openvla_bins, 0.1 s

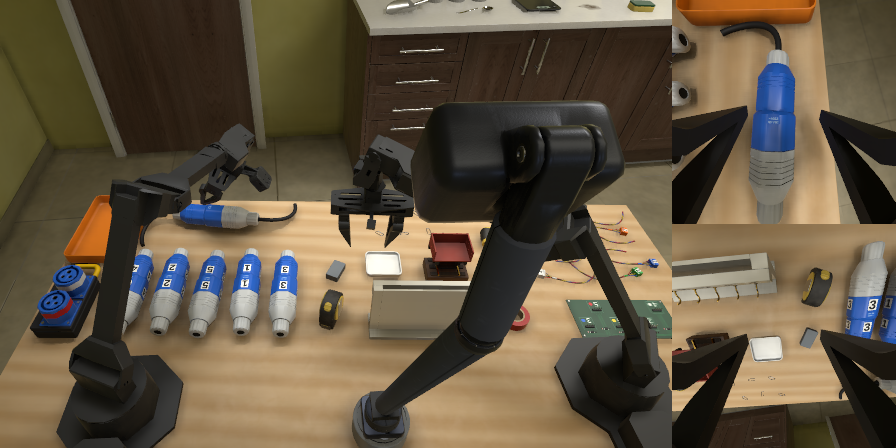R 63 32 886, -3 74 67, -100 -3 -1, 66. L -319 -77 1137, -53 58 62, 10 -69 72, 66. Camera 836, 2 -72 -70

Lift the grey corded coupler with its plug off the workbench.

128 128 128 128 128 128 255 129 137 132 126 130 127 255
